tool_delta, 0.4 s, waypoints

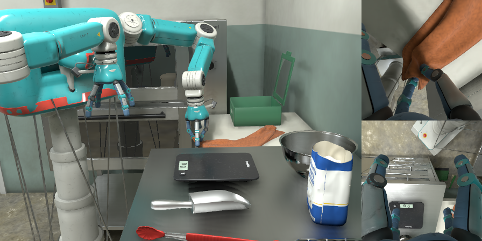R -207 240 930, 0 100 0, 71 0 70, 126, tips 0 -73 123, 72 0 123, 0 72 123, -72 0 123. L 49 427 1167, 6 100 -1, 99 -6 -9, 2, tips 0 4 125, 97 0 108, 0 -11 126, -96 0 108. Base. Camera 460, -1 29 96, 100 4 0

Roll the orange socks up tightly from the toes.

Rt500500500i500500500m500500500 L499510486530500499498t500468473i495500504m500542460r505500504 B500500500
